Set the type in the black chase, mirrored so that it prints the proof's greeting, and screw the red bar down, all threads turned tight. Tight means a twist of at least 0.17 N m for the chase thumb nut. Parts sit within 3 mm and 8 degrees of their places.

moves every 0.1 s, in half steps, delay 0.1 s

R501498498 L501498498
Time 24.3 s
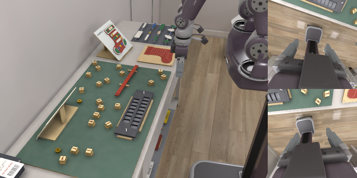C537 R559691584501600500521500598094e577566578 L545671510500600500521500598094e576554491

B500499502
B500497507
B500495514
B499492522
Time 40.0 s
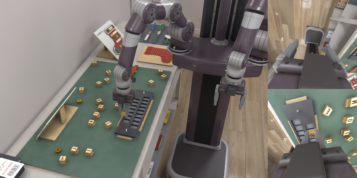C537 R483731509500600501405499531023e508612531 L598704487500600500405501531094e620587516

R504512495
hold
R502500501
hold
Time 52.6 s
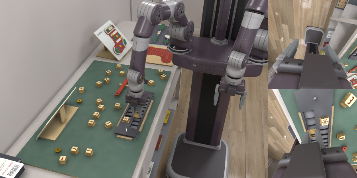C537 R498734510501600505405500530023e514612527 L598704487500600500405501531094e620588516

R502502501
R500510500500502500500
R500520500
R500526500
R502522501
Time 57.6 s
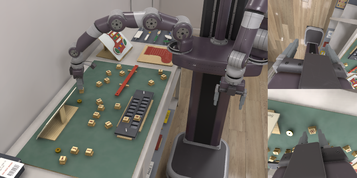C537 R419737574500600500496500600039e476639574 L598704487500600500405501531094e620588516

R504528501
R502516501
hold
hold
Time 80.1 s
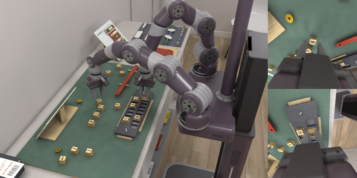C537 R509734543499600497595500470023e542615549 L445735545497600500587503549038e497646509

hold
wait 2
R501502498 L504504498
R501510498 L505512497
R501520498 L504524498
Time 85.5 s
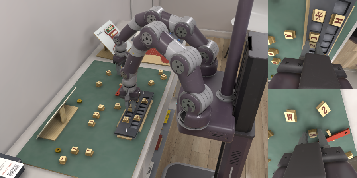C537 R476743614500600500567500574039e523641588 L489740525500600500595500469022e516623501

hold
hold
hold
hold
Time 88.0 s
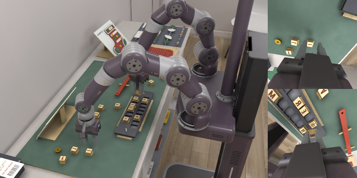C537 R503730544500600501415499553023e543614548 L445734459500600501597500475038e495629462

R519518457498462499500 L495506493
R509518479497480500500 L500504500
R505516494497492500500
R503510500
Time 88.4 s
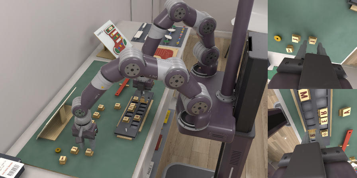C537 R506733536500600501405500531023e542616545 L444735457500600500597500475038e495630461

hold
hold
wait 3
L503498502
R503498502 L503498505
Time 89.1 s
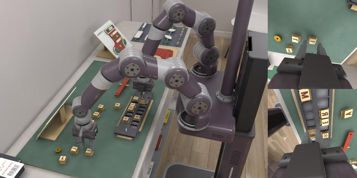C537 R506734536500600500405500530023e541617545 L444735457500600500597500475038e495630461

hold
R502500504
hold
hold
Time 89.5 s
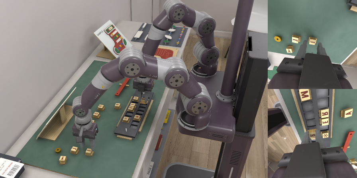C537 R506734536500600500405500530023e541617545 L444735457500600500597500475038e495630462

R503502500 L501502498
R503510500 L502510497
R502520501 L502524497
R502528501 L503532500
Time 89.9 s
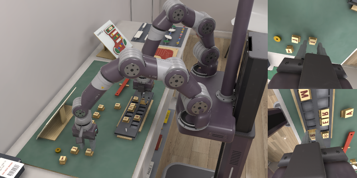C537 R506736536500600500405500530023e539618544 L444737457500600500597500475038e493632461

R502524501 L502528501
R502514501 L502516501
hold
R503500502
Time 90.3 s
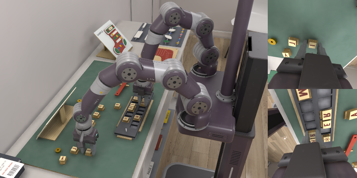C537 R506741536500600500405500530023e537621544 L444742457500600500597500475038e492635461

hold
hold
R503500500500500500516 L502498501500500500482
hold
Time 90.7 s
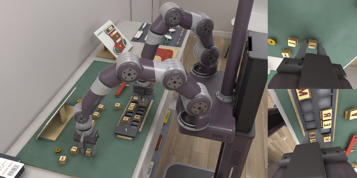C537 R506741536500600500405500530038e537621544 L444743457500600500597500475032e492635461

hold
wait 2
R502492501 L502490501500500500497
R500484503 L502482501
R501468506500502500500 L503464502
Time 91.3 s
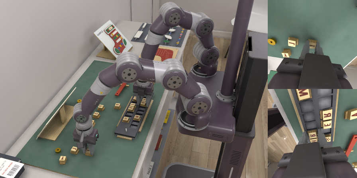C537 R506740536500600500405500530039e538620544 L444742457500600500597500475022e492634461

R497458510500504500500 L508448506
R485466529502508501500 L521444522
R470478550500514503500 L536456542
R453490575500520503500 L553474565498502499500
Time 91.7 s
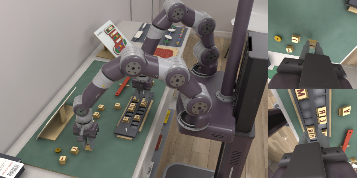C537 R504733540499600500406499535039e540616548 L447732460499600500597501475022e498626464

R441496596502522504500 L569490583
R430500610503524505500 L582496596501502498500
R430500613505526504500 L585498601501504498500
R429498615505526504500 L589498604
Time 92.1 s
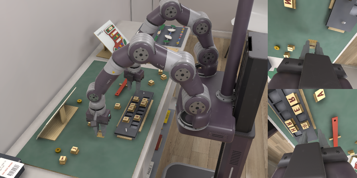C537 R492732558498600500412498548039e536619557 L459730475500600500597500474022e505620471

R429498615503526505500 L588498601501502498500
R427498613505526507500 L588498601501502498500
R426498615506526505500 L589500604
R427500613506524505500 L587500603501502498500
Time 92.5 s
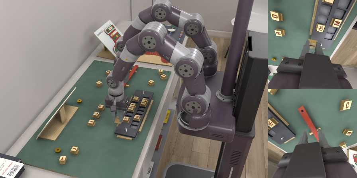C537 R477732582496600503423495564039e528626569 L477729497499600499596501472022e515615483

R431500612506524505500 L587500600501504498500
R434500606505524504500 L583500595
R442502592505524504500 L575504583502502497500
R458508566505518504500 L554510561
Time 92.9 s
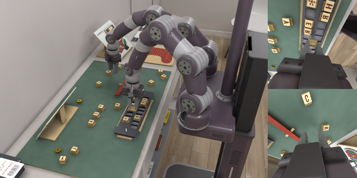C537 R462732606495600506436492577039e520639580 L495729519499600499595501470022e525614494

R472512542505512504500 L534516537
R484512520503508502500 L519518518
R495510506 L508516506
R500506500
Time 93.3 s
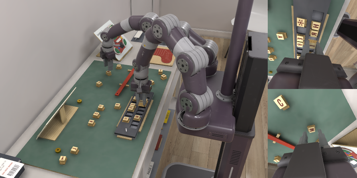C537 R455735617495599509445490583039e516649586 L503733528500600499595500470022e527617500

L501502498
hold
hold
hold
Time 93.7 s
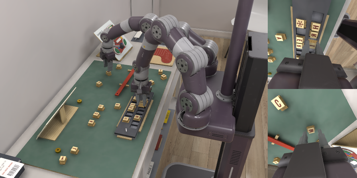C537 R455736617494599509445489583039e516650586 L503734529500600500595500470022e527617501

hold
R502498497
R502498494 L501500496
hold
L502498497
hold
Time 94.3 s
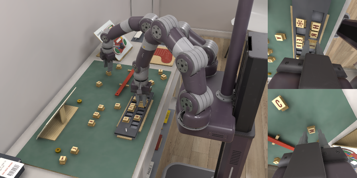C537 R455736617494599509445489583039e516650585 L503734528500600500595500470022e527617501

hold
R501502498 L501504498
R501510498 L501510498
R501524498 L501520498
R501532498 L501528498
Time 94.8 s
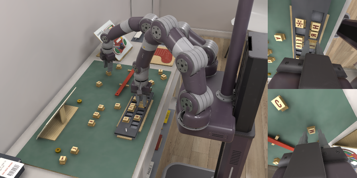C537 R455737617494599509445489583039e516650586 L503735528500600500595500470022e526618501

R501528498 L501524498
R501516498 L501514498
hold
R502498497502498501500
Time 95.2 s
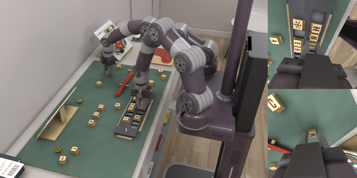C537 R455743617494599509445489583039e515654586 L503740528500600500595500470022e524621504

hold
hold
R501500498500500500482 L501500498500500500516
hold
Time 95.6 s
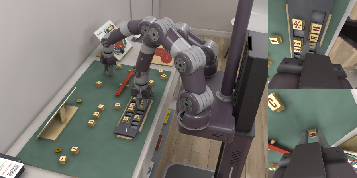C537 R455743616494599510444489582039e515654586 L503740528500600500595500470022e524621504

hold
hold
R502500497 L501496498
R502494497500500500497 L501492498
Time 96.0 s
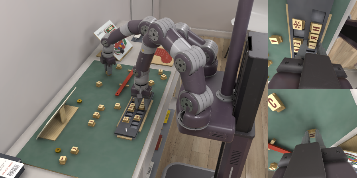C537 R455743617494599510444488582023e515654586 L503740528500600500595500470038e524621504

R502484497 L500484497
R502462497500502500500 L498470496500498500500
R505444494500506500500 L495462491500494500500
R513442480500522500500 L479468475502482501500
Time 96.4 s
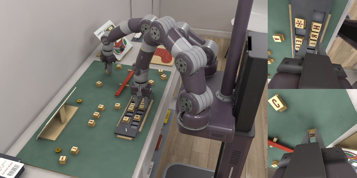C537 R455738616494599510445489583023e515651585 L502736528500600500596500471038e526619502

R523450462497542500500 L458482459502470501500
R534468435496566499500 L438492440502460501500
R546486414496584499500 L422498425502452501500
R554496397496592499500 L414498416502448501500
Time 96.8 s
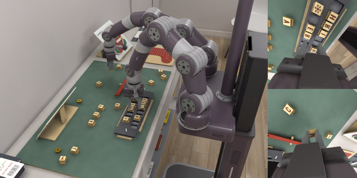C537 R461729606497600510480490597023e519640580 L492732518500600501600500495038e523616495

R561498388494594501500 L409498412502448501500
R564498385494596501500 L407500411500448503500
R564498385494598501500 L407500411499448504500
R560500387494598501500 L409500412499448504500
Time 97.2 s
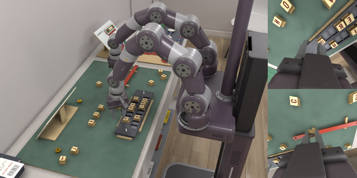C537 R473729583502600507548492588023e524630569 L472732499499600503595500533038e513618485

R561500385493598502500 L406498412499448504500
R561500385495598503500 L409500412500448503500
R561500388496596502500 L409500412499448504500
R557502397496592502500 L409500412499448504500
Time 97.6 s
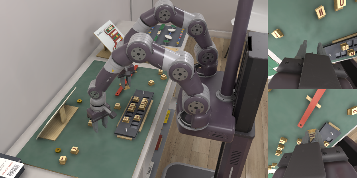C537 R485729559504600503594496534023e531622558 L453733480497600503575501566038e503623475

R550504409496588502500 L406498412499448504500
R536512432496570502500 L408498414498450503500
R525518456496550502500 L409500415498448503500
R512520479499528502500 L417500421499450504500
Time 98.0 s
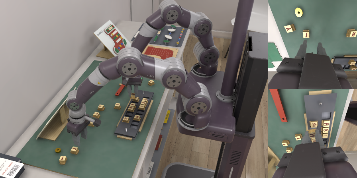C537 R494731541503600500597498478023e536619549 L433732461495600500545502589038e493632465

R506516492 L427500429498452506500
R504508498 L446504446498462503500
R504502501 L465508467498474503500
L481510485498486503500
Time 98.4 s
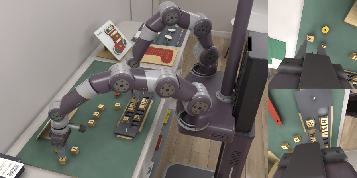C537 R495734539502600500595498470023e535621547 L419733447493600498515503599038e485644458

L495510496
L500504500
hold
hold
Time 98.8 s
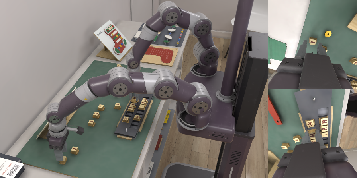C537 R495734539502600500595498470023e535621547 L417735446492600496511504599038e483647457

hold
hold
hold
L503498502
R502500504 L503496505
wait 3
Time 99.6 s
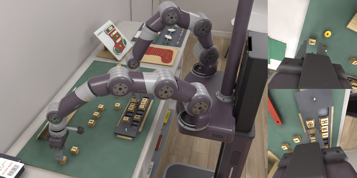C537 R495734540502600500595498470023e535621547 L417735447492600496511505599038e483647457

R502502504 L502504501
R502510504500502500500 L502512501500498500500
R502520504 L502524501
R502528501 L502530501
